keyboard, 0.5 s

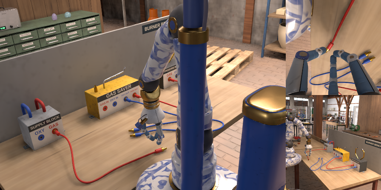R 5 673 977, 4 100 6, -43 -3 90, 15, tips 0 -30 147, 7 4 146, -8 4 146. Base. Camera 743, -3 44 90, 100 6 0

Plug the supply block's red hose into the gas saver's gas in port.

> d5 f4 s1 e1 x1
